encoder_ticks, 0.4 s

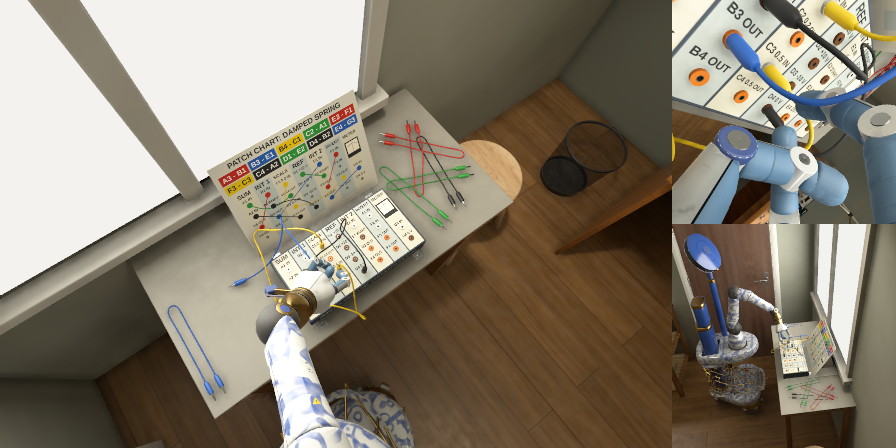R joints 19 3 7 122 -53 43 92, 453 -224 115, 24 -60 -76, 29 -71 65, 26, tips 0 28 102, 15 9 146, -15 9 146. Torso joints 330. Base. Camera 264 -94 995, 30 -22 -93, -58 -82 1
2264,2085,2125,3438,1444,2533,3098,26,0,28,102,15,9,146,-15,9,146,330,0,0,2048

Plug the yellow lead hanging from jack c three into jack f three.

2276,1997,2096,3344,1899,2612,2936,26,0,28,102,15,9,147,-15,9,145,329,0,0,2048
